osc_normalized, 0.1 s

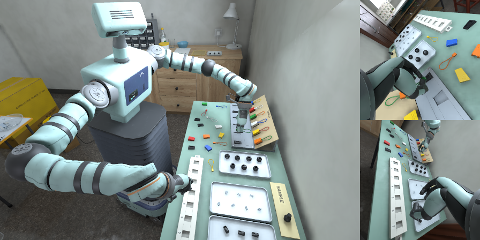R 503 -361 162, 1 0 -100, 50 87 1, 15, tips 14 20 91, 14 59 91, 5 36 62. L 596 98 74, -7 11 -99, -26 96 13, 0, tips 15 -29 91, 15 -46 92, 6 -36 59. Base. Camera 659 -618 688, -37 69 -62, 90 42 -6

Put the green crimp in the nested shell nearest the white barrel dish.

[0.000, 0.000, 0.000, 0.000, 0.000, 0.000, 0.63, 0.000, 0.000, 0.000, 0.000, 0.000, 0.000, 0.000, 0.000, 0.000, 0.036, -0.039, -0.050, 0.027, -0.045, -0.008, 0.99, 0.000, 0.000, 0.000, 0.000, 0.000, 0.000, 0.000, 0.000, 0.000, 0.000, 0.000, 0.000]
